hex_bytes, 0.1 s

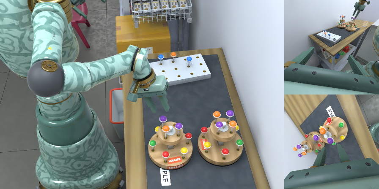R 9 886 758, 33 94 -12, -91 35 24, 36. L -275 896 1389, 71 35 -61, -69 22 -69, 110. Base. Camera 1095, -4 73 68, 100 6 0

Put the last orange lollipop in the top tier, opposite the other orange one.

6D78278067FC7E47CCAB4800800800800800800000800800800
